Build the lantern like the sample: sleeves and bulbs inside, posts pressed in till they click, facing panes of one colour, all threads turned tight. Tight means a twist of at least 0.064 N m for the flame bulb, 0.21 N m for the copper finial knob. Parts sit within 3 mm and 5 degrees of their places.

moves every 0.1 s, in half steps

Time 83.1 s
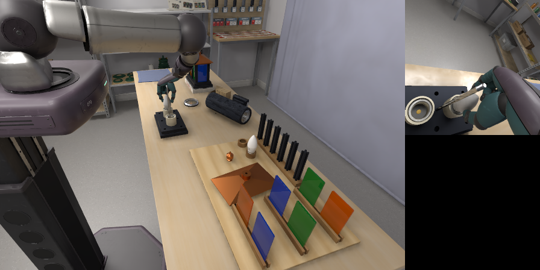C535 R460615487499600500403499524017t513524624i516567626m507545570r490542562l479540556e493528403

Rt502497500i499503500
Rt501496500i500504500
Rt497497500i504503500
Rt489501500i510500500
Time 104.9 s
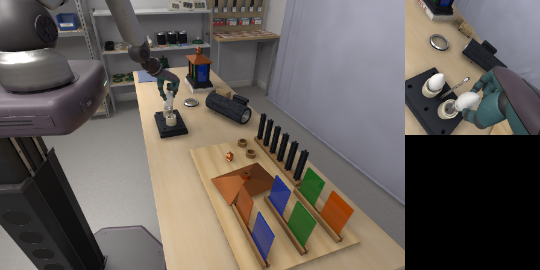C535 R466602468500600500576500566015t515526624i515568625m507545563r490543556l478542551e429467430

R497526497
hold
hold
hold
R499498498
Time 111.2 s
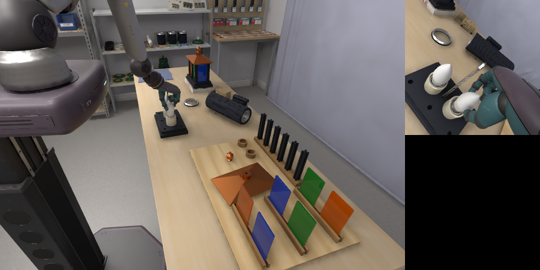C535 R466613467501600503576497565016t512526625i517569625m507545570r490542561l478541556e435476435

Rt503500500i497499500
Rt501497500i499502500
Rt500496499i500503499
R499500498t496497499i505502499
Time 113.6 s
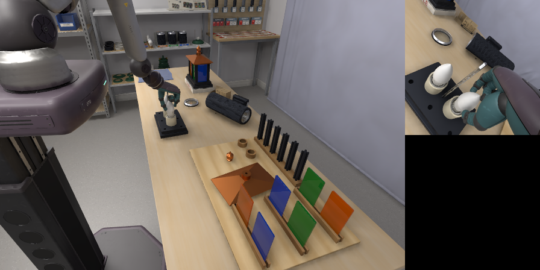C535 R466613468501600503576497565022t513522624i516573625m507545570r490542561l478541556e435476435

Rt485504500i514496500
Rt483508500i515492500
Rt490509500i510491500
Rt498510500i502491500
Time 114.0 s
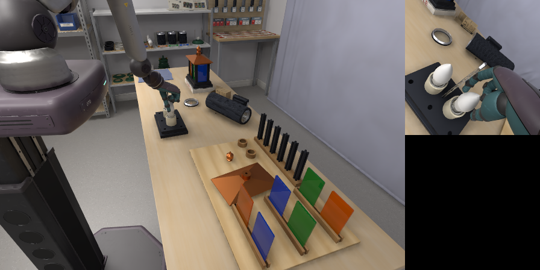C535 R466613468501600503576497565010t496529625i533564625m507545570r490542561l478541556e435476435

Rt506511500i496490499
Rt508510499i493490497
Rt508505500i494493498
Rt508504500
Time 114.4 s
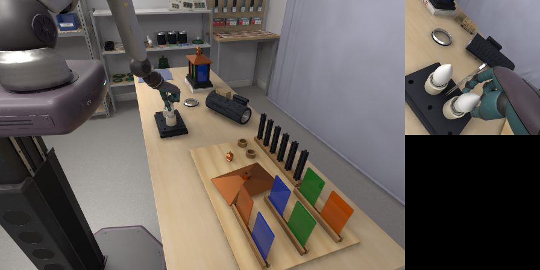C535 R466613468501600503576497565006t499533625i530562626m507545570r490542561l478541556e435476435

Rt509504500i494494498
Rt510504499i493494497
Rt511504498i492494497
Rt512506498i492494497
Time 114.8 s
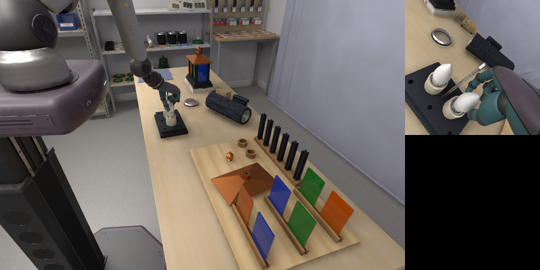C535 R466613468501600503576497565013t505528625i524567626m507545570r490542561l478541556e435476435

Rt511507498i492492498
Rt510508498i494492498
R497498499t508509498i496491498
Rt503499499i498501499
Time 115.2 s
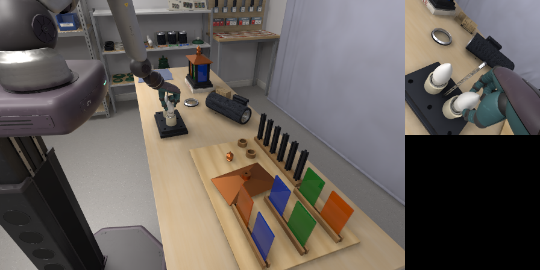C535 R466613467501600503576497565016t514526625i515568625m507545570r490542561l478541556e435476435

Rt501496499i499504499
Rt500496500i501504500
Rt495498500i506502500
Rt487502500i512498500
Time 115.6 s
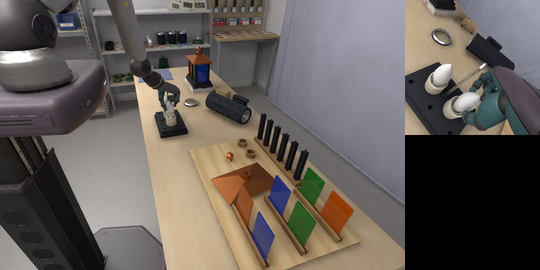C535 R466613468501600503576497565022t511522624i519572625m507545570r490542561l478541556e435476435

Rt483507500i515493500
Rt486509500i513492500
Rt495509500i505492500
Rt503510500i498491499
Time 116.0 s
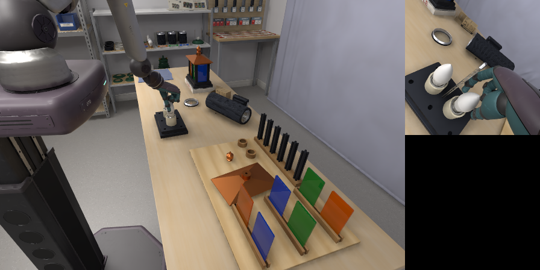C535 R466613468501600503576497565008t496531625i533563625m507545570r490542561l478541556e435476435

Rt508511499i494490498
Rt509506500i494492498
hold
Rt509504500i494493498
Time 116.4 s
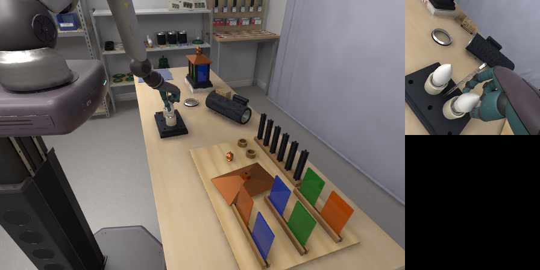C535 R466613468501600503576497565007t499532625i531563625m507545570r490542561l478541556e435476435

Rt510505499i493494497
Rt511505498i492494497
Rt512506498i492494497
Rt511507498i492493498
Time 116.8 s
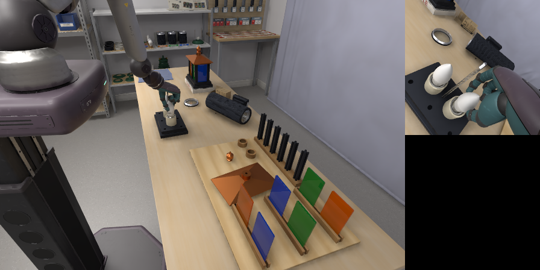C535 R466614468501600503576497565014t507527625i522568625m507545570r490542561l478541556e435476435

Rt510508498i493492498
Rt509509498i495491498
Rt504500500i497500500
Rt502497500i499502500
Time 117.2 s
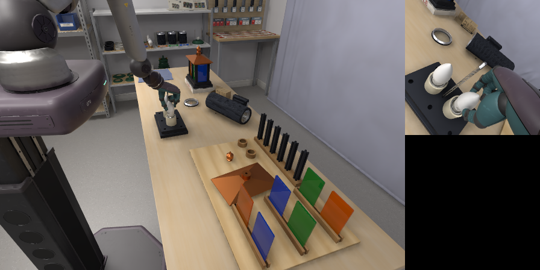C535 R466613467501600503576497565017t514525625i515570626m507545570r490542561l478541556e435476435

Rt501496499i500504499
R499500498t497497499i503503499
Rt490500500i510500500
Rt484505500i515495500
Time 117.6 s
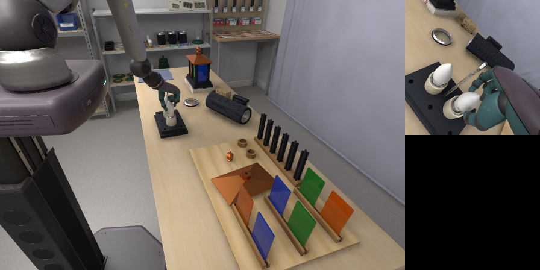C535 R466614468501600503576497565021t508522624i522572625m507545570r490542561l478541556e435476435

Rt484508500i515491500
Rt491509500i508491500
Rt500510500i500491500
Rt507511499i495490498
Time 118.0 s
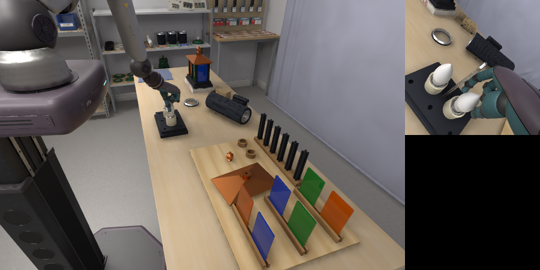C535 R466614468501600503576497565006t497533625i533563626m507545570r490542561l478541556e435476435

Rt508510499i493490497
Rt508505500i494492498
Rt509504500i494493498
Rt510503500i494493498
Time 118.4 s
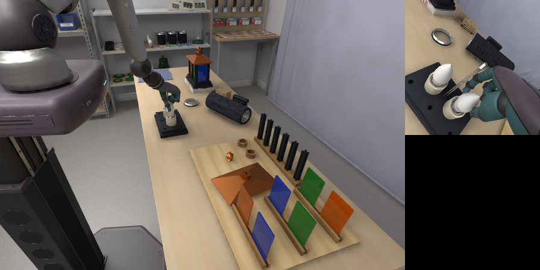C535 R466614468501600503576497565007t500532625i530564626m507545570r490542561l478541556e435476435

Rt510504499i492493497
Rt511504498i492493497
Rt511506498i491493497
Rt511507498i493492497
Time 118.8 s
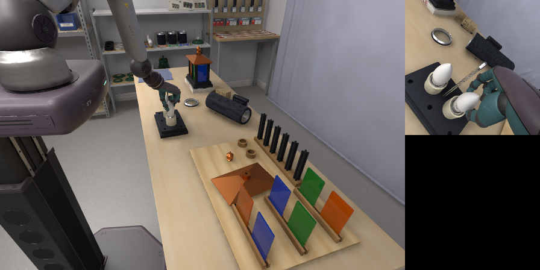C535 R466614467501600503576497565014t509527625i521568626m507545570r490542561l478541556e435476435

Rt510508498i494491497
R497498499i496490498
Rt502498500i497501500
Rt500495500i499504500
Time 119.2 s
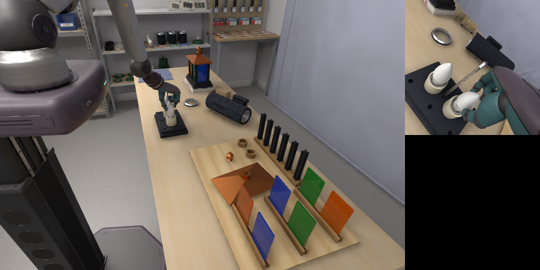C535 R466614467501600503576497565017t514525625i514570626m507545570r490542561l478541556e435476435

Rt498496500i502504500
Rt493498500i508501500
Rt487503500i514497500
Rt484508499i516492499
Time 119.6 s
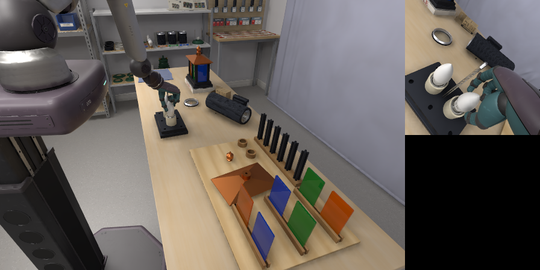C535 R466614468501600503576497565019t504523625i526571626m507545570r490542561l478541556e435476435

Rt488509499i511491499
Rt496509499i503492499
Rt504510500i497491499
Rt508510500i494490498
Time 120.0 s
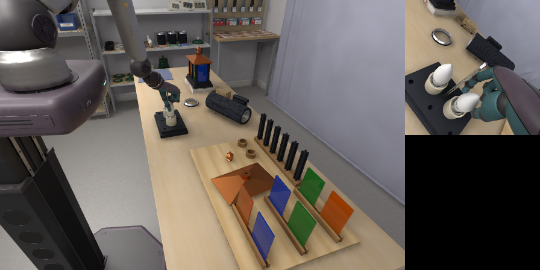C535 R466614468501600503576497565004t498534624i532562625m507545570r490542561l478541556e435476435

Rt508505501i494492499
Rt508504500i494494498
Rt509504500i494494498
Rt509504499i493494497
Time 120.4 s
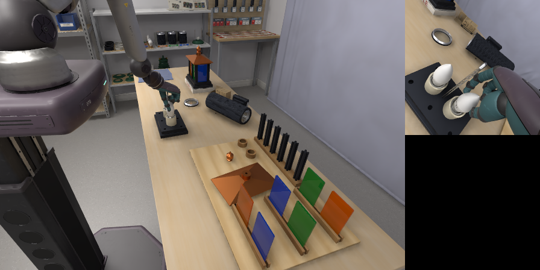C535 R466613468501600503576497565007t501532625i529564626m507545570r490542561l478541556e435476435

Rt510504498i492494497
Rt511505498i492494497
Rt511506498i492493498
Rt511507498i494492498
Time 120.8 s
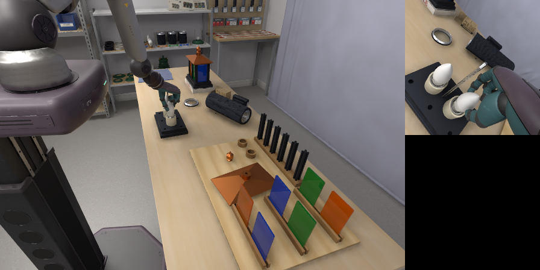C535 R466614468501600503576497565015t510527625i519568625m507545570r490542561l478541556e435476435

Ri496491498
Rt503499500i497500500
Rt501496500i499503500
Rt500496500i500504500
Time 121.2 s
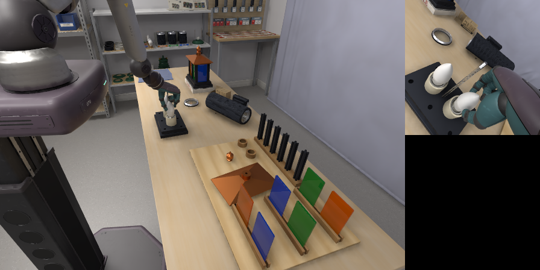C535 R466614467501600503576497565019t514524625i515571626m507545570r490542561l478541556e435476435

R499500498t496497500i504502500
R499500498t489501500i511499500
Rt484506500i516494500
Rt485509499i514492499
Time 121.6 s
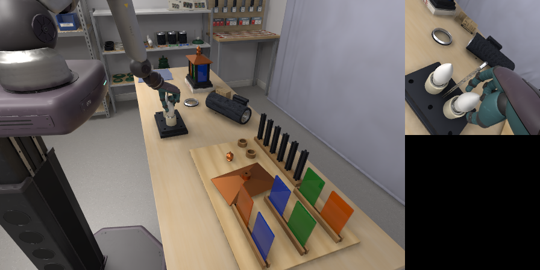C535 R466614468501600503576497565017t501525625i529569626m507545570r490542561l478541556e435476435

Rt493509499i507492499
Rt502510500i499491499
Rt507510500i494490498
Rt509506500
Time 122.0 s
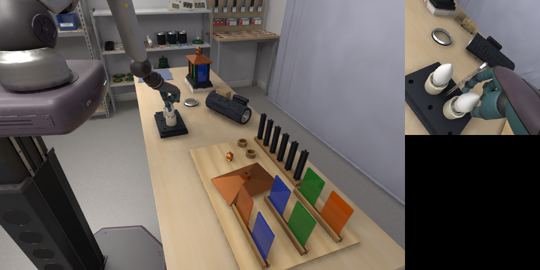C535 R466614468501600503576497565005t498534624i532562625m507545570r490542561l478541556e435476435

Ri494493498
Rt509504500i494493498
Rt509504500i493494498
Rt510504499i492494497
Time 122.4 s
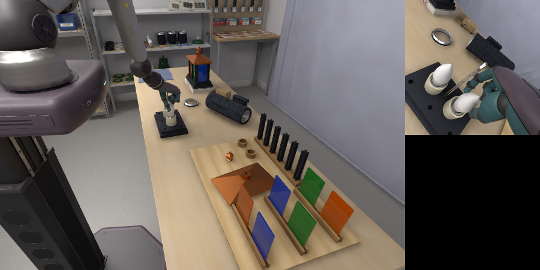C535 R466614468501600503576497565009t502531625i528565626m507545570r490542561l478541556e435476435

Rt512505498i492493497
Rt512506498i492492497
Rt511507498i493491498
Rt510509498i495491498
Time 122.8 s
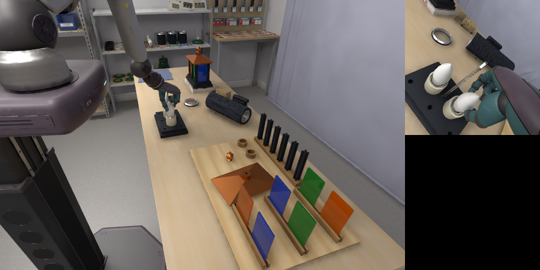C535 R466614468501600503576497565016t511526625i517569626m507545570r490542561l478541556e435476435

Rt504500500i496499500
Rt502498499i498501499
Rt501496499i500503499
Rt499497499i503502499
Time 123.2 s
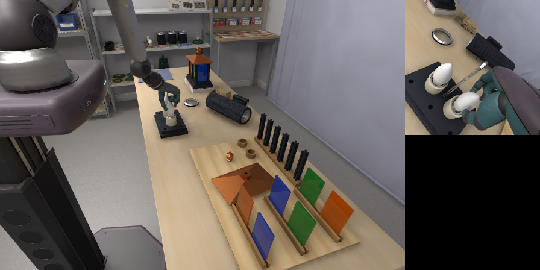C535 R466614468501600503576497565020t514523624i515572625m507545570r490542561l478541556e435476435

Rt492499500i509500500
Rt485504500i514496500
Rt483508500i515492500
R499500498t490509500i510491500
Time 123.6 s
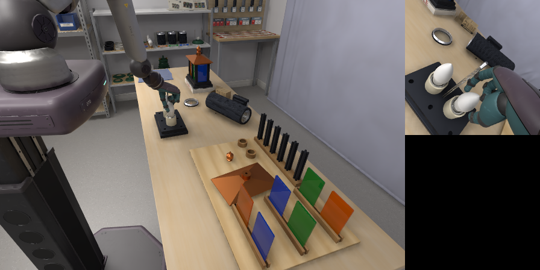C535 R466614468501600503576497565014t497527624i532567625m507545570r490542561l478541556e435476435

Rt498509500i502491500
Rt506510500i496491499
Rt508510500i493490498
Rt509506500i494492498
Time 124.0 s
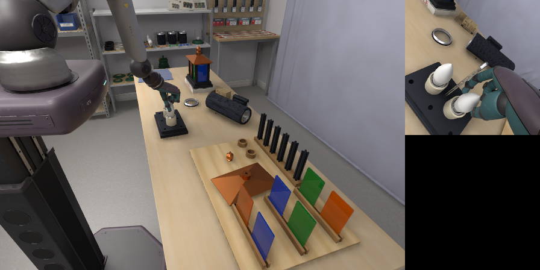C535 R466614468501600503576497565005t498533624i532563626m507545570r490542561l478541556e435477435

Rt509505500i494493498
Rt509504499i493493497
Rt510504499i492493497
Rt511505498i492493497
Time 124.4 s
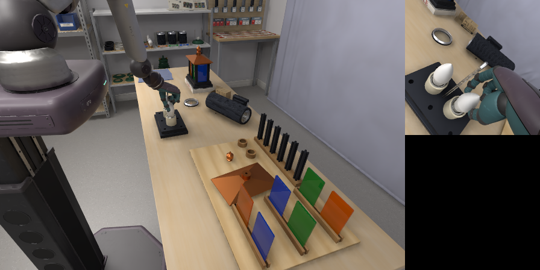C535 R466614468501600503576497565010t502530625i528566626m507545570r490542561l478541556e435477435

Rt511506498i492493497
Rt511507498i493492497
Rt510508498i494491498
Ri496490498
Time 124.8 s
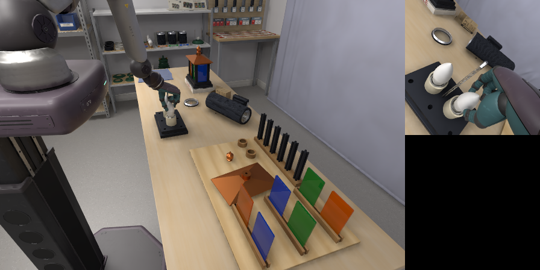C535 R466614467501600503576497565016t513526625i517569626m507545570r490542561l478541556e435477435

Rt502499500i497500500
Rt500496499i499503499
Rt499496499i501504499
Rt494498500i506502500
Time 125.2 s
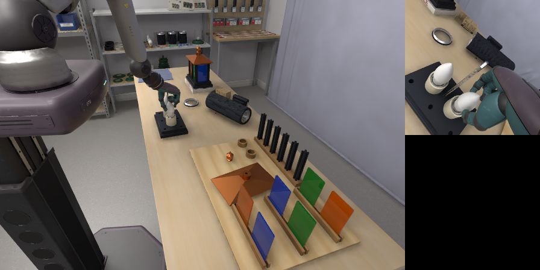C535 R466614468501600503576497565021t514522624i516572625m507545570r490542561l478541556e435477435

Rt487502500i512498500
Rt483507500i515493500
Rt486508500i513492500
Rt495509500i505492500
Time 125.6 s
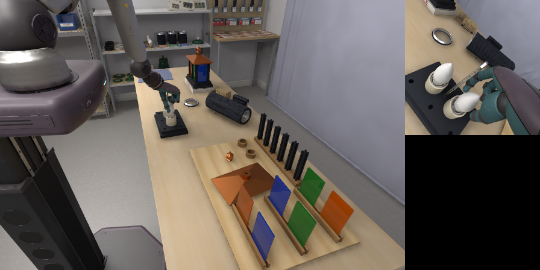C535 R466614468501600503576497565012t495528625i533566625m507545570r490542561l478541556e435477435

Rt504510500i498491499
Rt508511500i494490498
Rt508506500
Rt508504500i495493498
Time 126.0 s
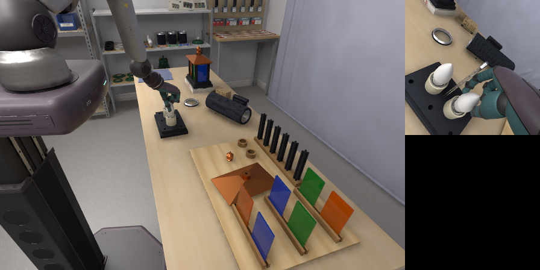C535 R466614468501600503576497565005t499534625i531562625m507545570r490542561l478541556e435477435

Rt509504500i494494498
Rt510504499i493495498
Rt511504498i492495497
Rt511505498i492494497
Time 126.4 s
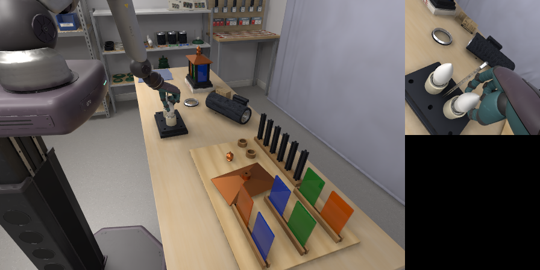C535 R466614468501600503576497565012t505529625i525566625m507545570r490542561l478541556e435477435

Rt511506498i492493497
Rt510508498i493492498
Rt509509498i495491498
Rt504500500i497500500
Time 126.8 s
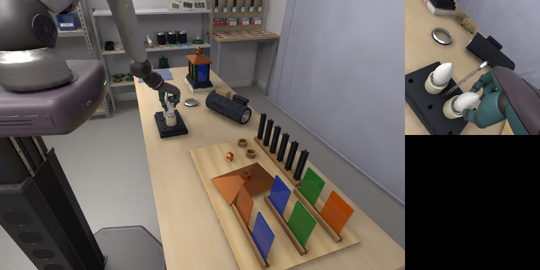C535 R466614467501600503576497565016t514526625i515568625m507545570r490542561l478541556e435477435

Rt501497500i499503500
Rt500496500i500504500
Rt497497500i503503500
R499500498t490500500i509500500
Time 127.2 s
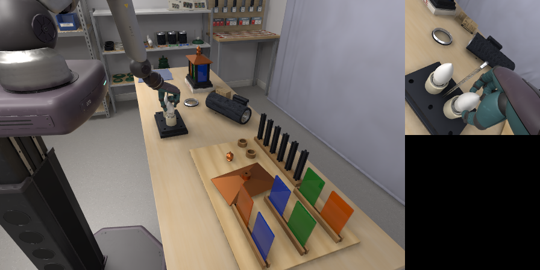C535 R466614468501600503576497565022t512522625i517572625m507545570r490542561l478541556e435477435

Rt484505500i515495500
Rt484509499i515492499
Rt492509499i509492499
Rt501510499i501491499
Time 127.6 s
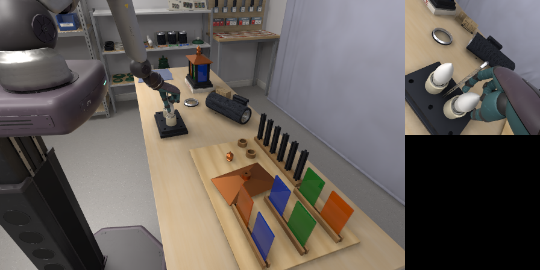C535 R466614468501600503576497565009t496530624i533564625m507545570r490542561l478541556e435477435

Rt507510500i495490499
Rt508509499i494490498
Rt508505500i494493498
Rt509505500i494494498
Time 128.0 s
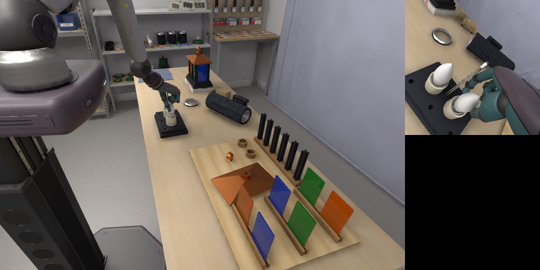C535 R466614468501600503576497565006t499532624i531562625m507545570r490542561l478541556e435477435

Rt510504500i493494498
Rt511505499i493494497
Rt511505498i492494497
Rt512507498i492493497
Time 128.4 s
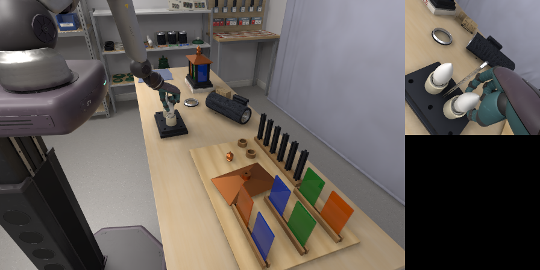C535 R466614468501600503576497565013t506528625i524567625m507545570r490542561l478541556e435477435

Rt511508498i492492498
Rt510509498i494491498
hold
Rt502498499i498501499
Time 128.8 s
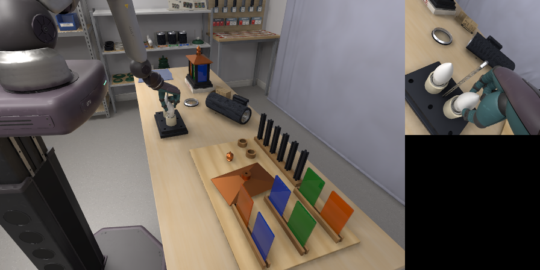C535 R466614467501600503576497565016t515526625i515569625m507545570r490542561l478541556e435477435

Rt500495499i500504499
Rt498496500i501504500
Rt493498500i507502500
Rt486503500i513497500
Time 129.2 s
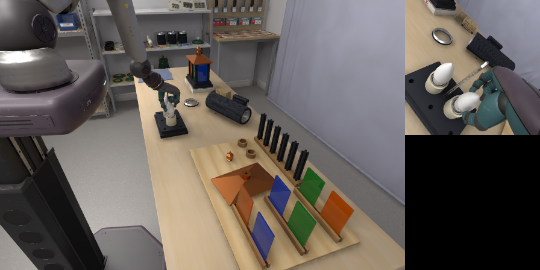C535 R466614468501600503576497565022t510522624i520572625m507545570r490542561l478541556e435477435

Rt484508500i516492500
Rt488510500i511491500
Rt497510500i504491500
Rt504510500i497491499
